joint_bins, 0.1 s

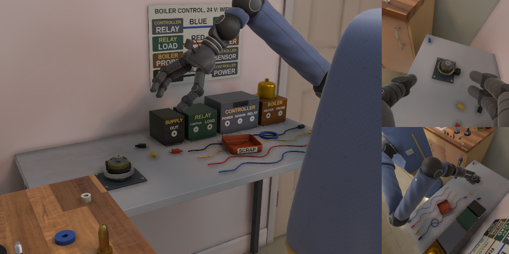R joints 72 24 -47 115 -83 0 164, 674 140 996, 6 71 -70, 98 10 18, 97, tips 0 -65 177, 15 54 178, -15 54 178. Torso joints 516. Camera -313 679 1295, 80 -50 -33, -53 -85 0

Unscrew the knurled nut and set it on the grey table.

139 122 115 120 129 130 125 131 128 130 128 128 125 128 128 125 128 126
